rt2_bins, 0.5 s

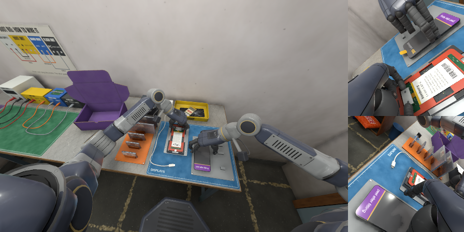R 374 -87 41, 0 2 -100, 0 100 2, 91, tips 15 -7 124, 24 97 127, 7 102 125, -10 40 66, -22 39 59. L 494 42 24, 0 0 -100, 1 100 0, 17, tips 16 -25 107, 18 -68 109, 6 -45 64, -10 -42 57, -21 -42 52. Base. Camera 112 11 555, 66 10 -74, 15 -99 0

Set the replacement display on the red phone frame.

0 128 128 111 126 128 128 18 128 128 129 128 127 128 128 128 128 128 128 128 128 128 128 128 128 124 128 128 127 251 128 128 128 128 128 128 128 128 128 128 127 127 128 128 128 128 128 128
